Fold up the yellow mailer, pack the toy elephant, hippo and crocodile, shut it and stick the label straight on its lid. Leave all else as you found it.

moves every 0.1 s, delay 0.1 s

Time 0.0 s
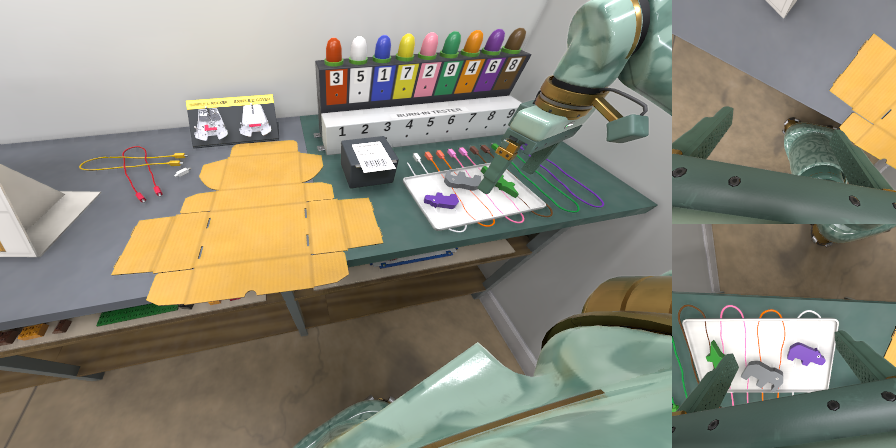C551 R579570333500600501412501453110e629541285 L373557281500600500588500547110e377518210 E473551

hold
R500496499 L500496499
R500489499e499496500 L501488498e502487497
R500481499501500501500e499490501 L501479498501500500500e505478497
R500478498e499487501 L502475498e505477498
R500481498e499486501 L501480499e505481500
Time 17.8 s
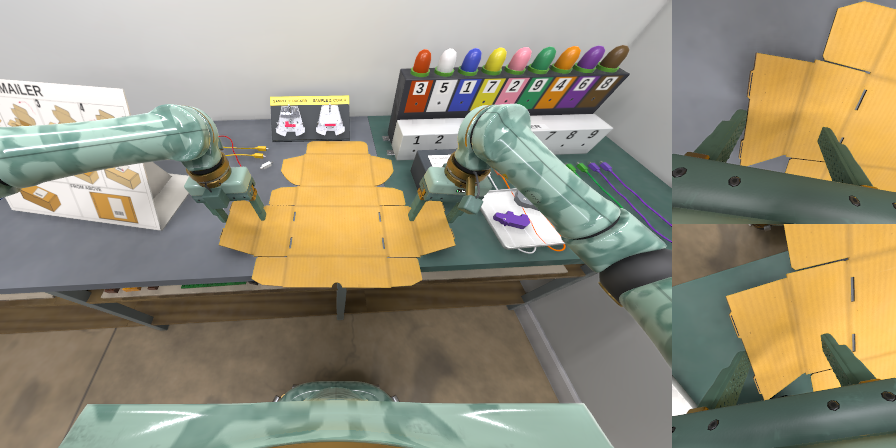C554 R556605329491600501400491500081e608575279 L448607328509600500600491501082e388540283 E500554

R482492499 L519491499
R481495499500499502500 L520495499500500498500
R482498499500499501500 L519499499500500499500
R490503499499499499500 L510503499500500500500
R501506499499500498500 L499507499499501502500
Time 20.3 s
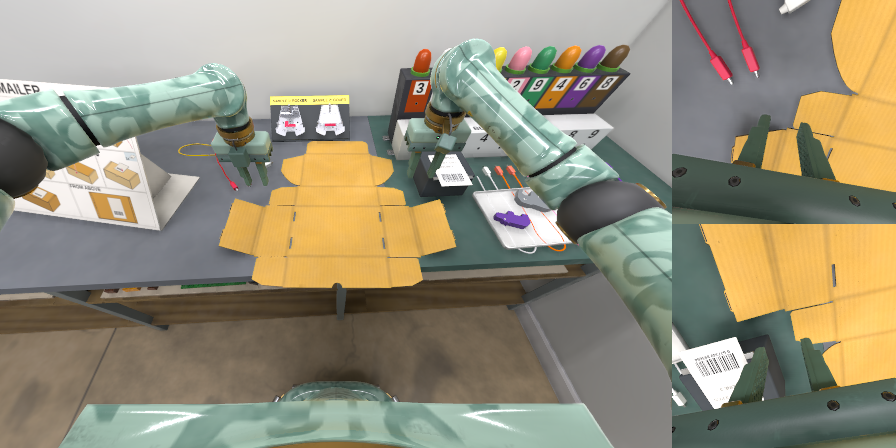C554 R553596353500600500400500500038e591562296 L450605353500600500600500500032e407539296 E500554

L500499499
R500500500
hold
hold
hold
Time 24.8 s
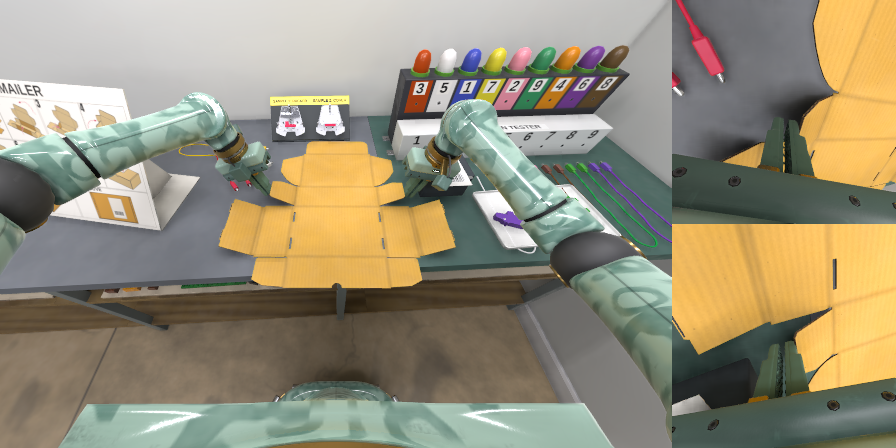C554 R549612353475596510403475497006e595577286 L457613354533594500594467501005e401550292 E500554

R484490499494500503500 L524484500500500511500
R482488499495500496500 L526487499500500513500
R480488499496500491500 L528493499500500514500
R477490499498500487500 L529499499501500514500
R473495499499499486500 L527506499501500512500
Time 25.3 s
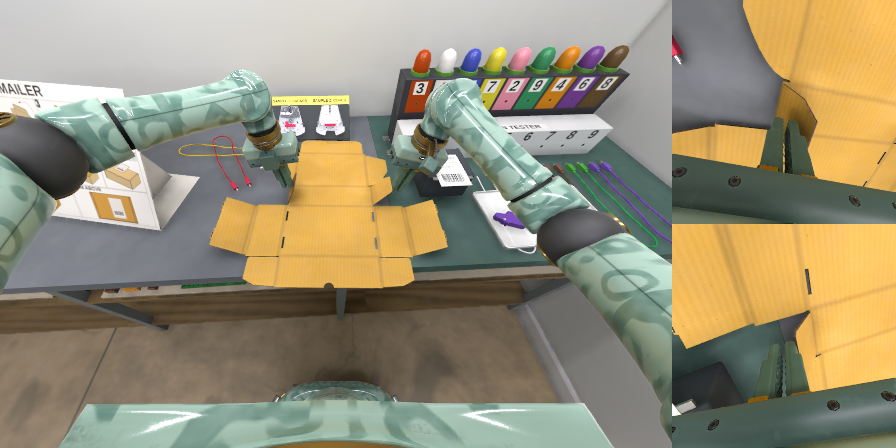C554 R538606353481598500402481500006e587570294 L472607354509600500600491501005e419542301 E500554

R471500499500499486500 L523512499500500510500
R473507499500500488500e468496510 L517517499
R477512500500500491500e470502506 L513518499
R483516499500500495500 L507516500
R489521499 L503511500
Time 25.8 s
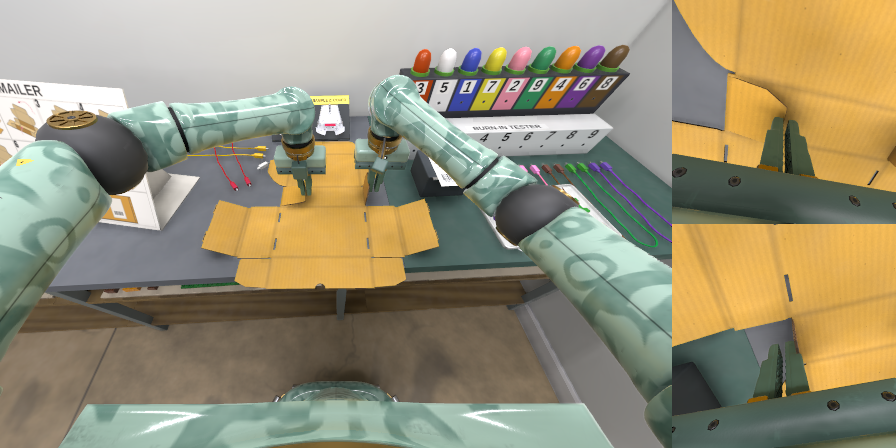C554 R526608353499600500400499499005e573567300 L481614354500600500600500501005e431544303 E500554

R493527499 L500500501
R496530499 L497489501500500500500
R500524499 L491477503
R504514499 L487469504
R509476500 L484462501e485474498
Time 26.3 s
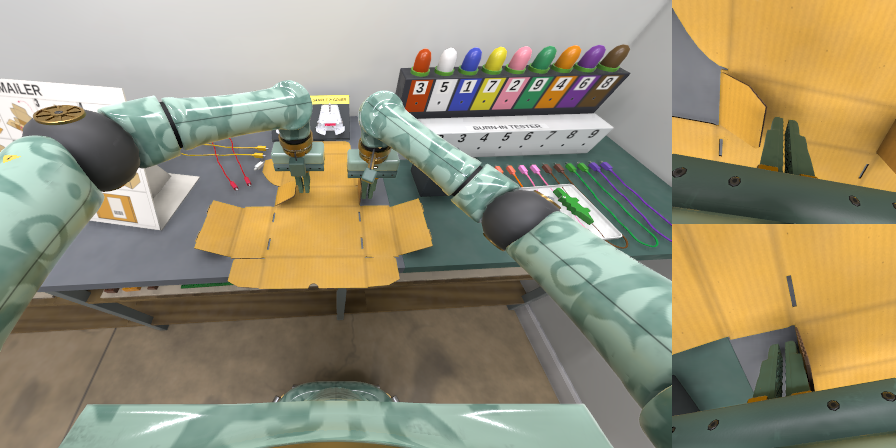C555 R523614352500600499400500499006e569569298 L479609353500600500600500501005e429542302 E500554

R514462497 L484464496
R516464499 L490480498
R516470501
R511482500
hold
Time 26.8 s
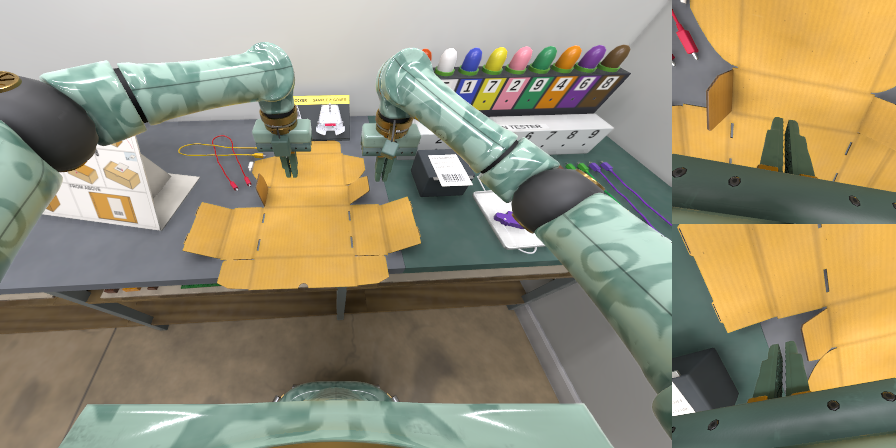C555 R531597353500600500400500499006e576561301 L473598353500600500600500501005e423534302 E500554

hold
hold
hold
hold
R500502500500500501500 L498502493500500500540
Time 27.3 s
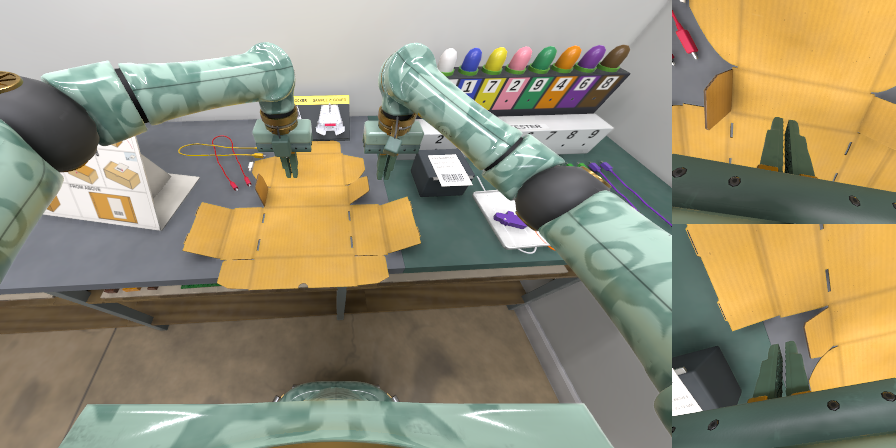C554 R531597353500600500400500499006e577560301 L473598353500600500600500501005e423534302 E500554

R501505501500499503500 L496505486500500500540
R501508502500499506500 L494509479500499500540
R500510503500499508500 L492511474500498500535
R501513504500499509500 L491513469
R501514504500499510500 L490515466500498500500
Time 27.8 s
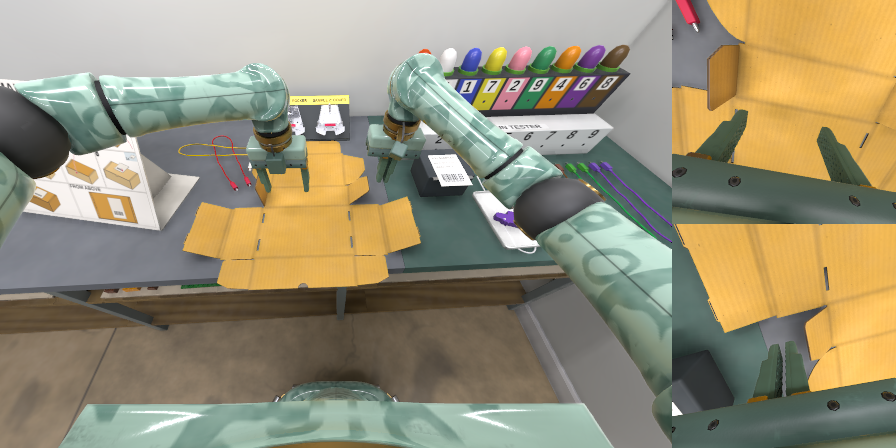C554 R531601354490600499401490498006e578564299 L471602344500600501600500503080e416535300 E500554

R500513503500499510500 L492516470
R500511502500499509500e501515493 L494516478499499500500
R500508502500499507500 L496519487
R498506502500499506500 L498521494
R494506501500500505500 L499517498
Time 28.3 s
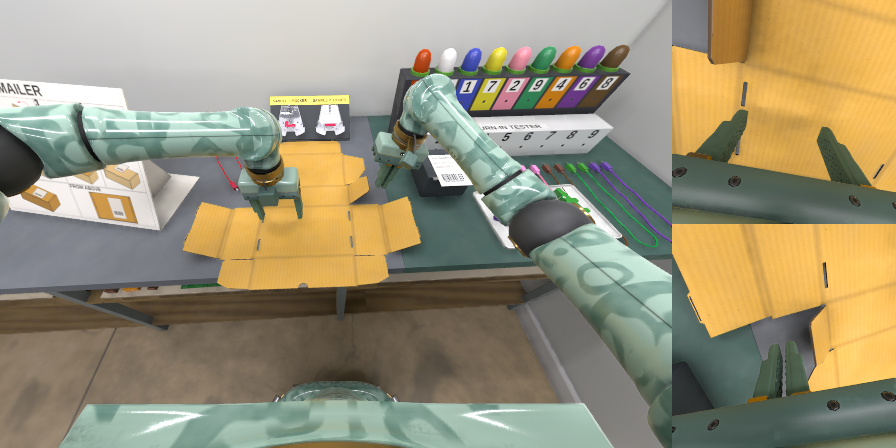C554 R531607356474597498403474496006e579571296 L467612332500600500600500505080e407538296 E500554

R491507500500500504500 L500513499
R490506499500500504500 L501510500
R488503499 L500509500
R485495499501500499500
R480489499501500494500 L500504499
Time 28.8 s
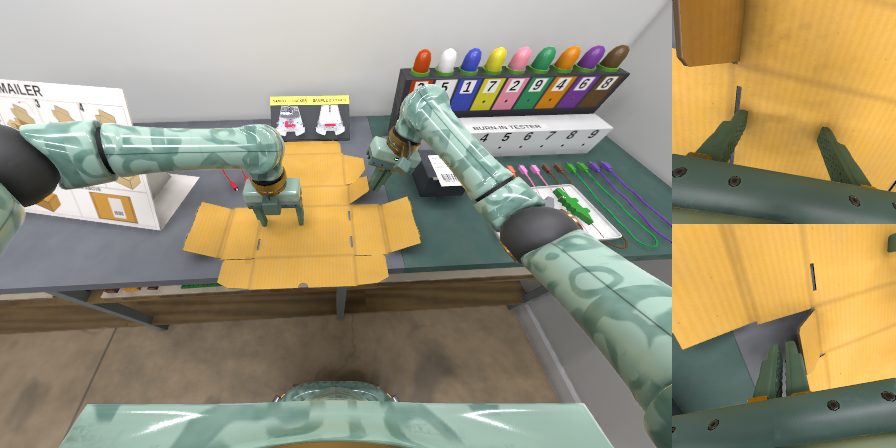C554 R526610356469595498405469496006e577574295 L467618332500600500600500505080e407543296 E500554

R477487499500500490500
R475490498500500488500
R474495498501500487500
R473500498501500486500
R475507499501500488500
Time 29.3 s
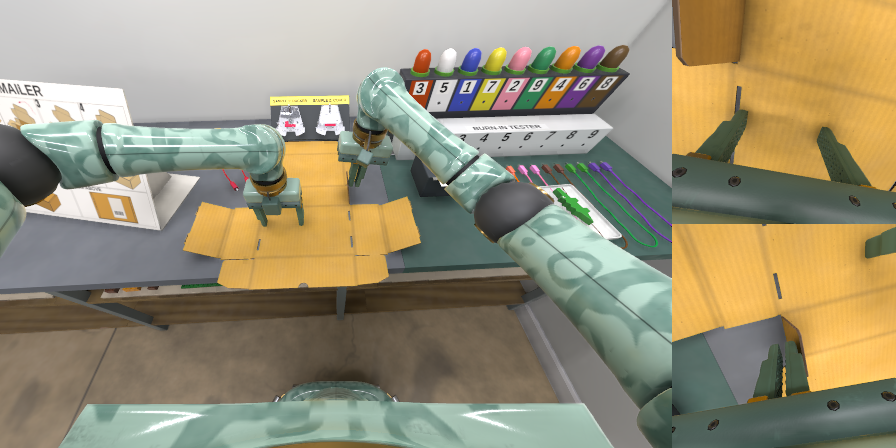C554 R511606355491600500400491496006e560565301 L467618332499600500600501505080e408543297 E500554

R477512499501500491500
R482516499500500495500
R487518499
R493517500
R497514500
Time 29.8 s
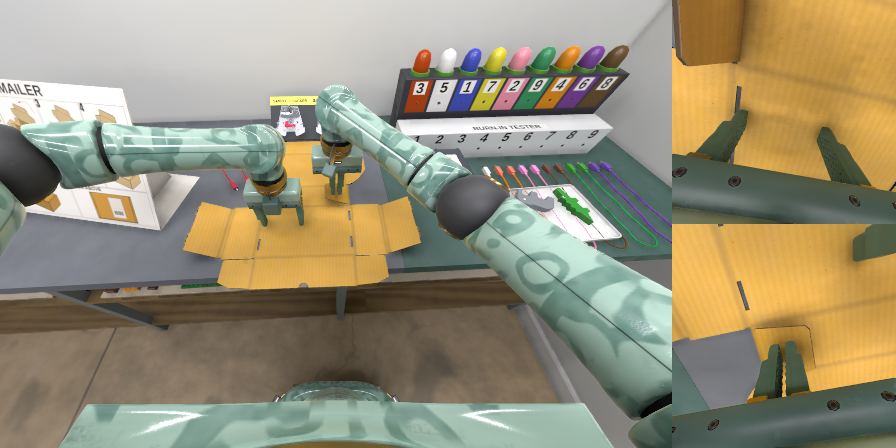C554 R503613355500600500400500496006e549563300 L467618332499600500600501505080e408543297 E500554

R502508500 L503504499
R507503500 L507504499
R515502500 L514504500
R522502499500501500500 L520504500500501499500
R527503499500502500500 L525504500500502499500
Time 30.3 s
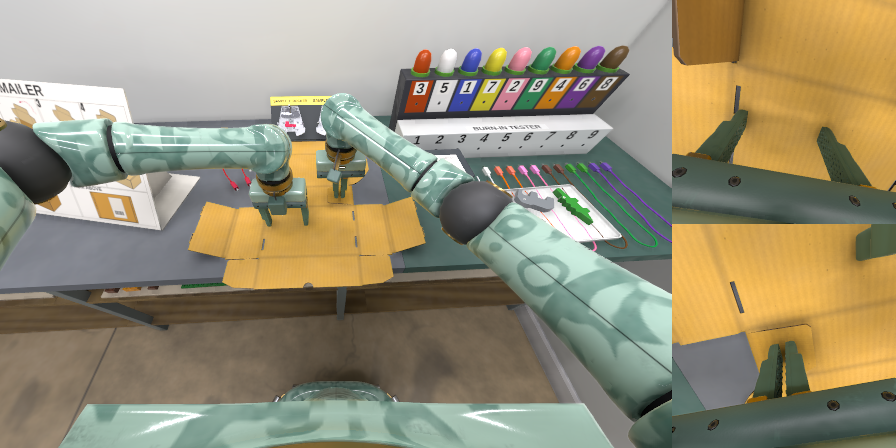C554 R507616355500600500400500496006e551566300 L472618332499600500600501504080e410543298 E500554

R529502499 L527504500
R529502500499502499500 L527504500500502499500
R528502500 L526504500
R524502499500501499500 L522504500500501499500
R518501499500501499500 L516502500500501499500
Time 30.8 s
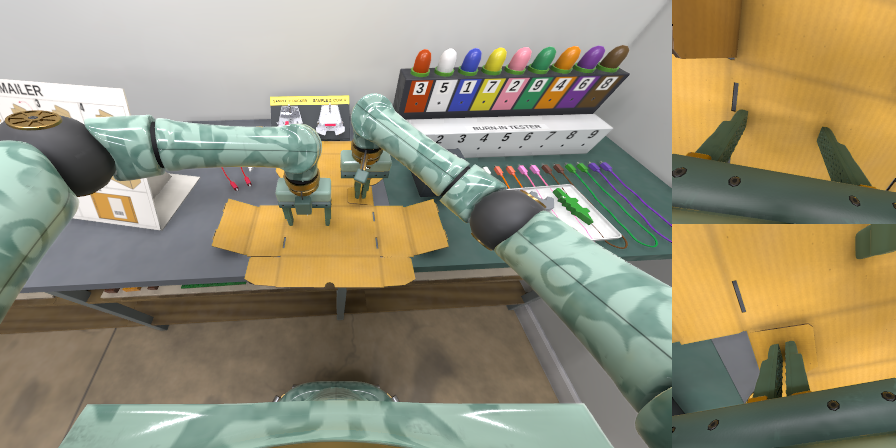C554 R521616355500600500400500499006e566570299 L486618333499600500600501501080e423544302 E500554

R512494500 L509496500
R509484500 L504487500
R510473500 L501474499
R513466499 L499467500
R516465499 L496465504
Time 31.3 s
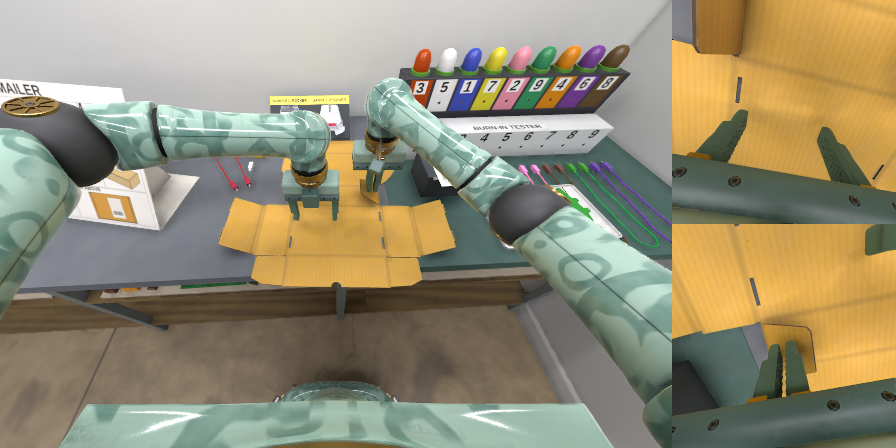C554 R527607354500600500400500499006e571567300 L488610332500600500600500501080e424540302 E500554

R517469500 L492466509500500500460
R510482500 L486473518504500501460
R503494499 L479482527508499501460
L472488535509498500481
L469491539509499500500
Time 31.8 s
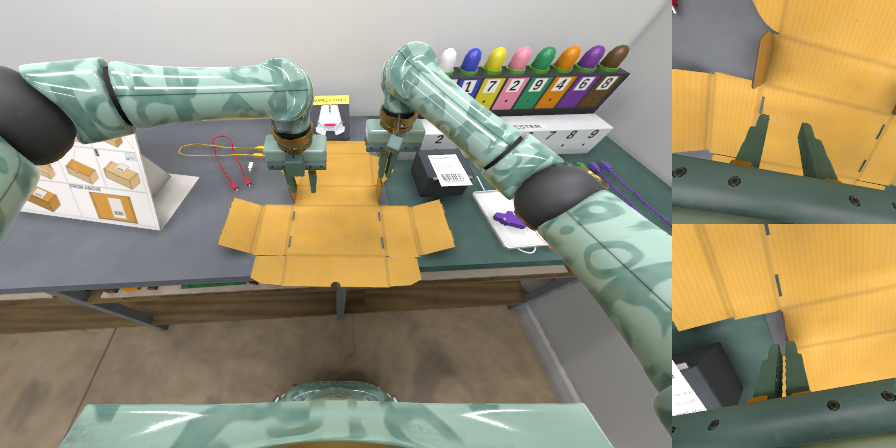C554 R532597354500600500400500499006e577560301 L480596342500600508600500502025e420531301 E500554

L467494540510499500500
L465496539510498500500
L462500537510498501500
L461504535510499501500
L459506533509499500500
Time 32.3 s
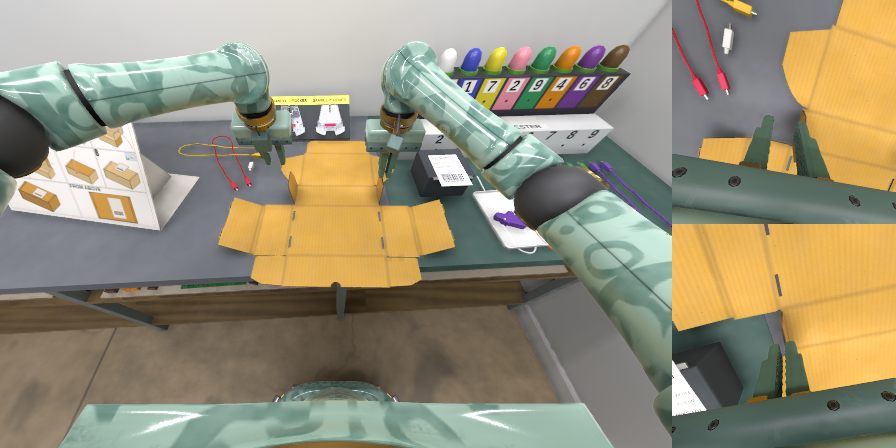C554 R532597354500600500400500499006e577560301 L461594363499597525600500504025e412534298 E500554

L459508531509498500500
L462514530508499500500
L467520527506499500500
L474523523
L481524517
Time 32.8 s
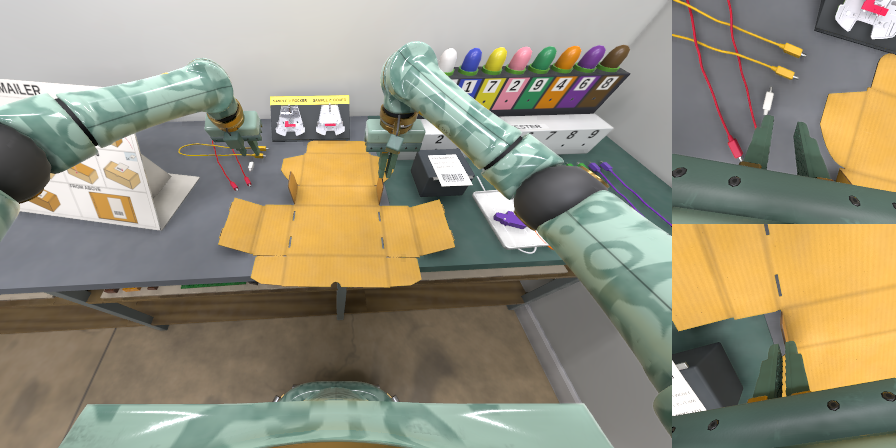C554 R532597354500600500400500499006e577560301 L439603380498593537600500507025e407543296 E500554

L489520512
L493513508
L497507504
hold
hold
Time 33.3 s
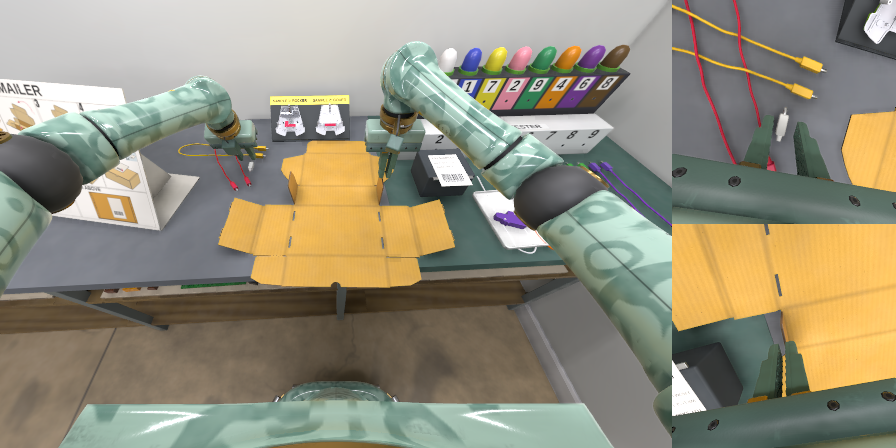C554 R532597354500600500400500499006e577560301 L435609384498593537600500507025e410547297 E500554

hold
L500504499499501500500
L500509499498501500500
L500512499497501500500
L500512499497501500500
L500510499497501500500
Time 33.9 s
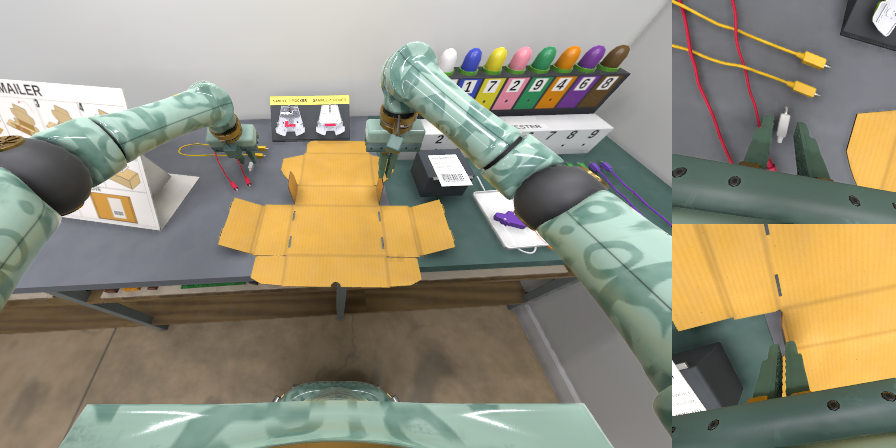C554 R532597354500600500400500499006e577560301 L435614384498594534600500505025e413549298 E500554

L500509498498501500500
L500505499499501500500
hold
hold
hold
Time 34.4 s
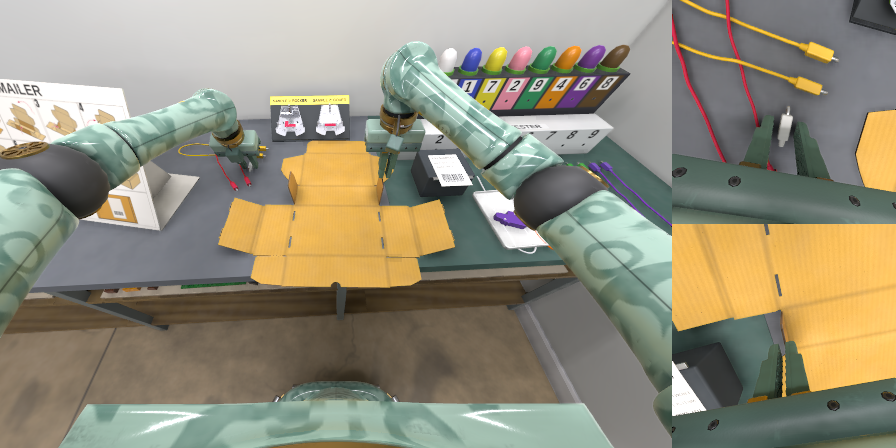C554 R532597354500600500400500499006e577560301 L435617384499595531600500504025e415551298 E500554

L500499499500500500484
hold
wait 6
L500497500
L501492500
L502491500500501500500
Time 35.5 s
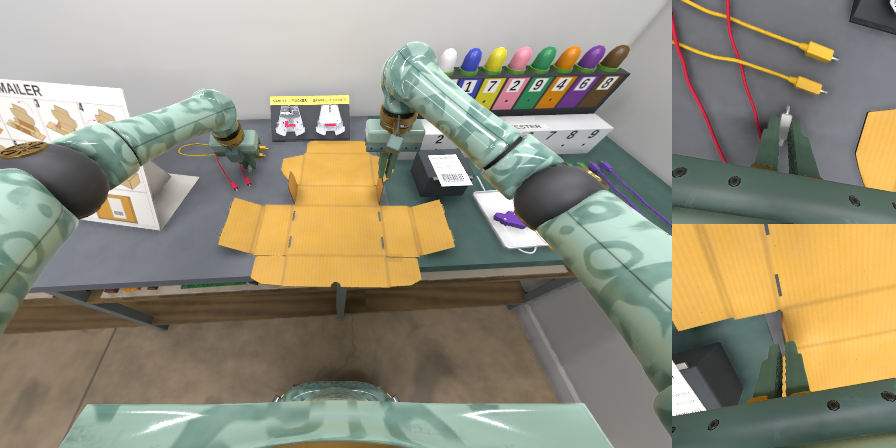C554 R532597354500600500400500499006e577560301 L435617384499595531600500504011e415551298 E500554

L502495500500503500500
L502499500500505500500
L502499499500505500500
L502499499500506500500
L502499500500507500500
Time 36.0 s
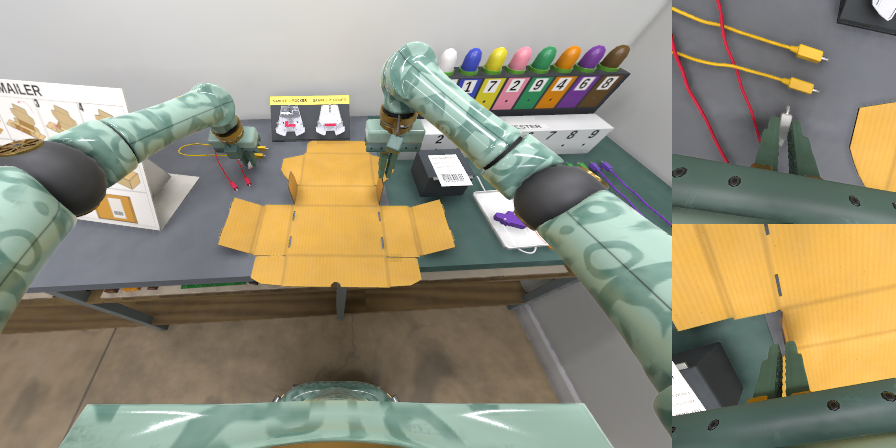C554 R532597354500600500400500499006e577560301 L436614384501595531600500498011e415550298 E500554

L504499500500510500500e501498501
L506499500500513500500
L507499500500515500500
L508500500500517500500
L509499501501518500500
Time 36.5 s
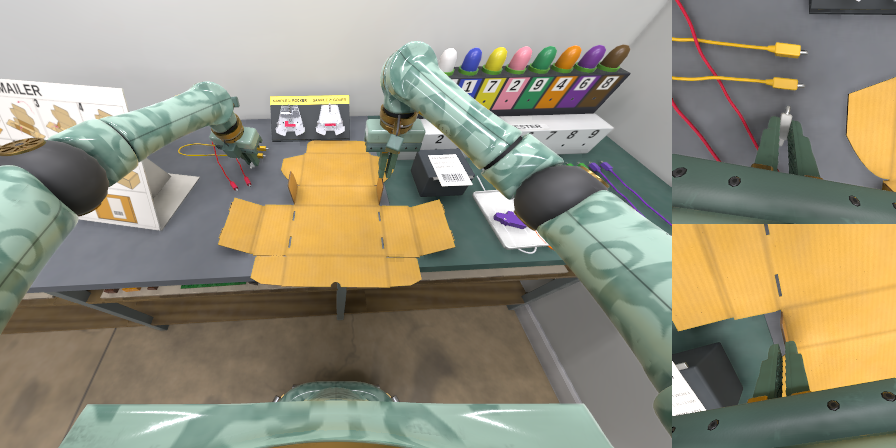C554 R532597354500600500400500499006e577560301 L439614384507595530597500477011e416550299 E500554

L509499500501519500500
L508499500500519500500
L508499500500517500500
L508500500500516500500
L506500500500514500500
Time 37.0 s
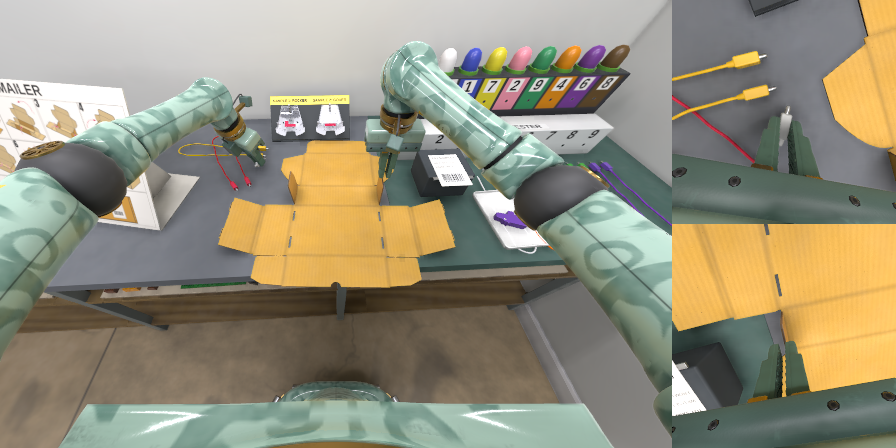C554 R532597354500600500400500499006e577560301 L443614384517595526583500445011e420552300 E500554

L504499500500511500500
L503499499501508500500
L502499499501506501500
L501499499500505501500
L502499500500504500500
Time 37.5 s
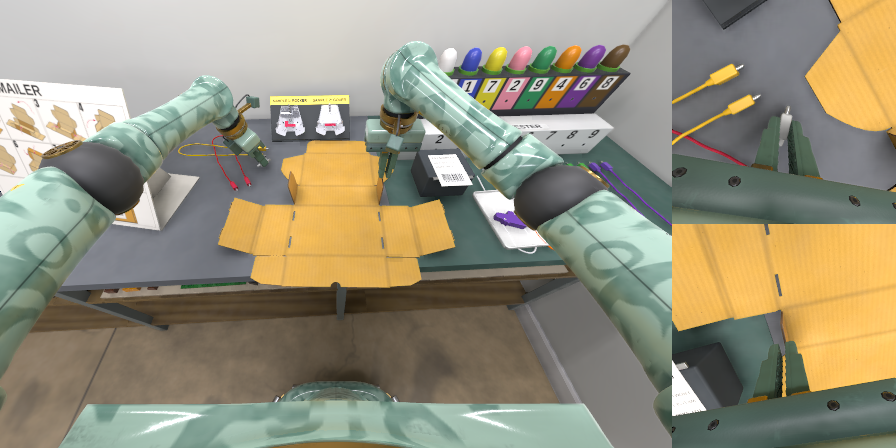C554 R532597354500600500400500499006e577560301 L445614384522595522571500430011e425552301 E500554

L502501500500503500500
L501503500
L501506500
L501506499
hold
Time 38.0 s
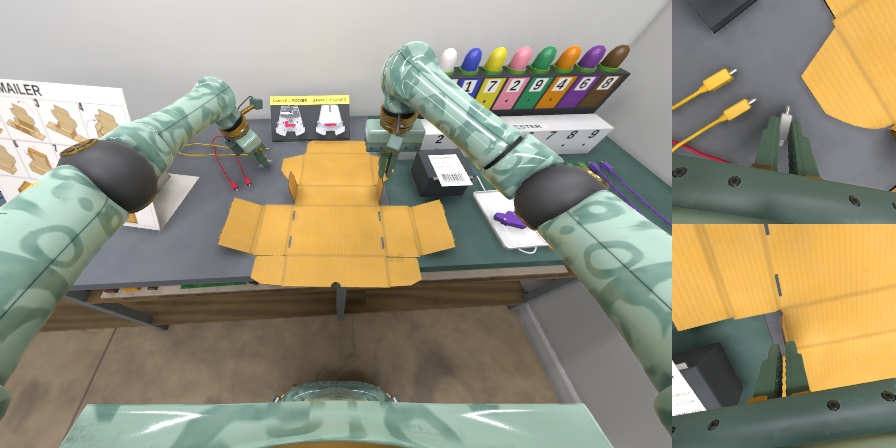C554 R532597354500600500400500499006e577560301 L446616385523595521567500426011e430552302 E500554

hold
hold
R499499495501498500500 L500499500500500500512
R498499490501494499500e503506497
R497499485502491498500
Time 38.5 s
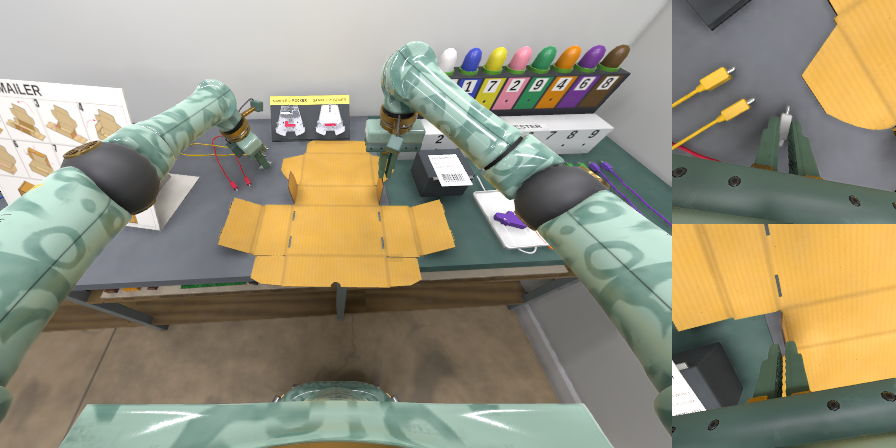C554 R532597354500600500400500498006e577560301 L446617385523595521568500426013e430553302 E500554

R496499481503488497500 L500498499
R496499477504485496500 L498492498
R495499474504483496500 L497485496
R494499472504482496500e513497497 L499480493499499500500
R493499471503483496534e512495498 L502480489497496501500
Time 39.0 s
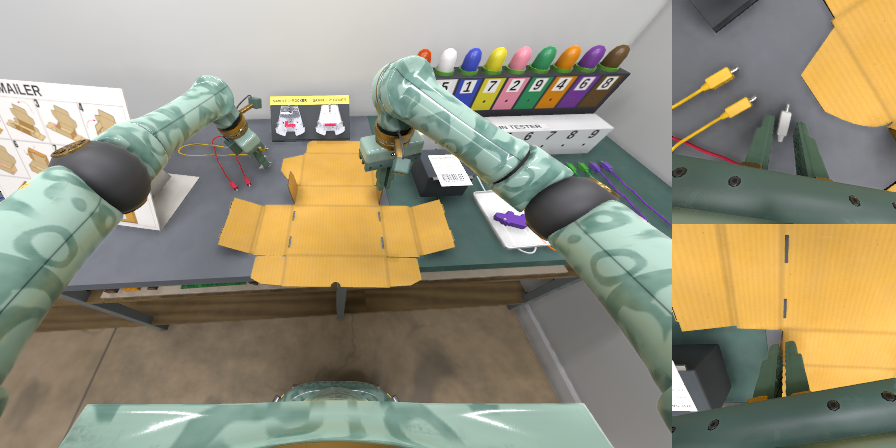C554 R530597343506600508404507474006e582563299 L446614384522595521568500426023e426552301 E500554

R494500470503483496500 L508480485494492502500
R493501470503482496500 L513479481492489503500e491484500
R493502473504482496500 L517476477490488504500
R493503475504482496500e503497500 L519476474489486505500
R492505475504482496500e502497501 L523479471489485505500
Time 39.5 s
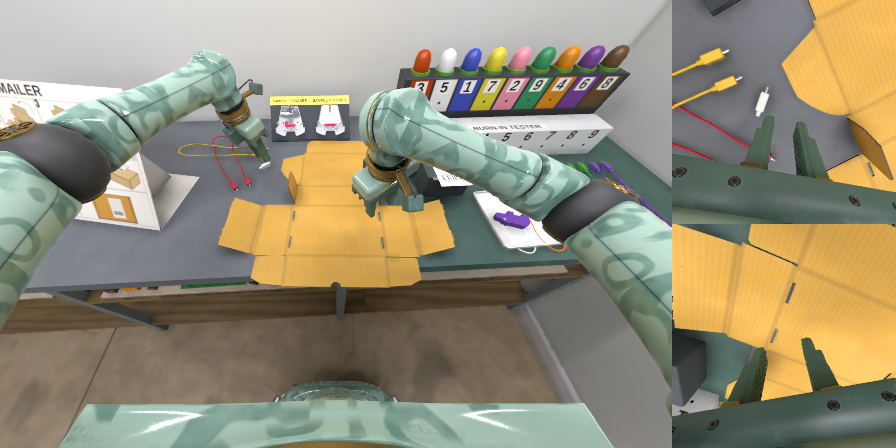C554 R525597326509598519420518442040e587562298 L452601374514598511580495440023e419543301 E500554

R492505474504482496500e499501500 L526484469489486505500
R492506473503482496500e497505499 L528490467488486505500
R491506474503482496500e496501501 L530494465488485505500
R491506474504482496500e495497503 L531497465488485505500
R491505475504484496500e494496503 L528499467489487504500
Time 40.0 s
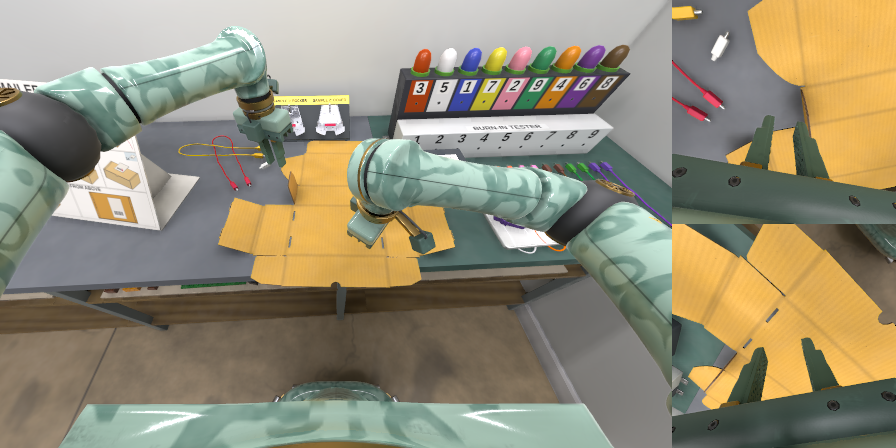C554 R521601312509595529446529421040e586562298 L467595357504600494594494466023e423536302 E500554

R495503484502490498500e497484506 L518499480493492502500
R498501494e501467509 L506499493
Re500457510
R501499500e498455507 L500499500500500500500
R501500499500500499500e495453506
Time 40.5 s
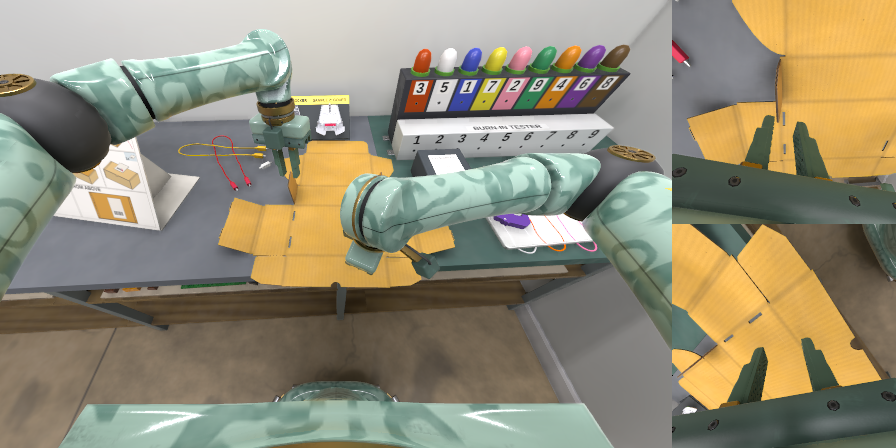C554 R519602307507594533457533416040e585550301 L473595350502599486597494476023e426535302 E500554

Re490451504
Re489451502
R501499500e485449498
R501499499499500500500e482451495
R501499499e478454492
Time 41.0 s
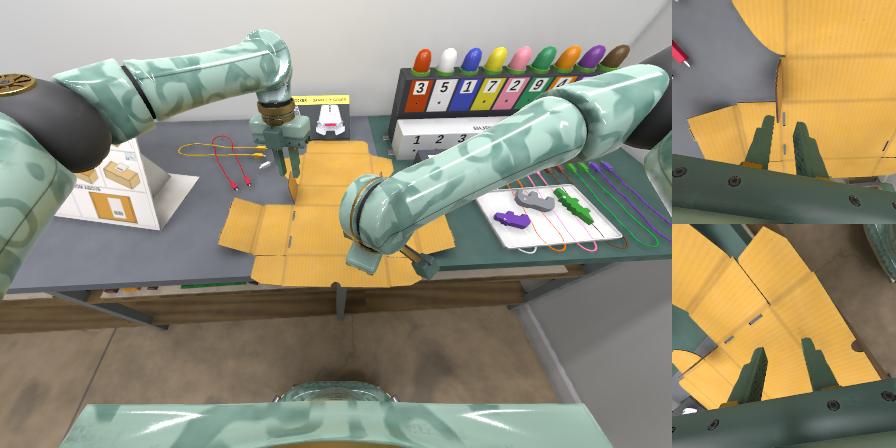C554 R519602307508594533457533416040e579523303 L473595351502599486597495476023e426535303 E500554

Re474455489
Re469454485
R500500498e467459483 L501500499500500500540
R498502490501494498500 L511504490496495501540
R494504480503487497500 L525510479492489503540
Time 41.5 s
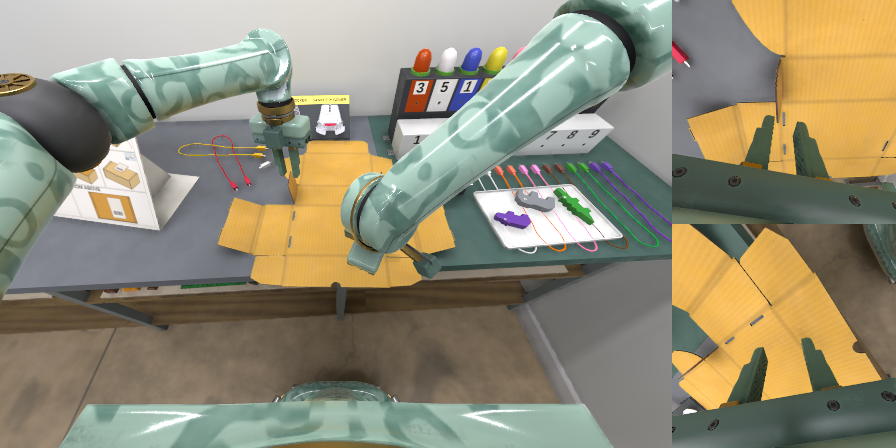C554 R519602307507594533458533416040e564499296 L473595350502599486597495476032e426535303 E500554

R492506475503484497500 L531517477490487505518
R492505476503484497500 L530521479490487505500
R493504481503486497500 L522524482493490503500
R494505487503488497500 L515527485496494502500
R492510491502490498500 L508526489
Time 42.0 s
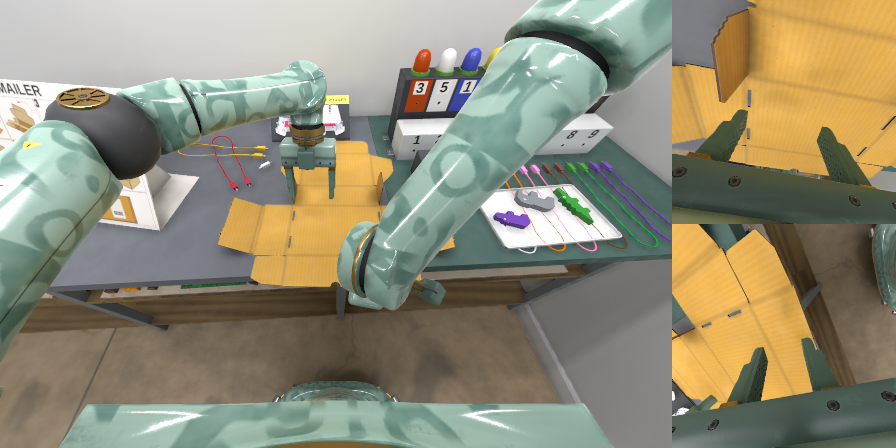C554 R515605296503592540483540410040e553499295 L487605340500596471600499498080e438540304 E500554

R489516493502491498500 L504523492500499500500
R489519497502493498500e486523509 L501517494
R491520500501494499500e497530513 L499513495
R496518503501496500500e503526511 L500510496
R499515504 L500509497
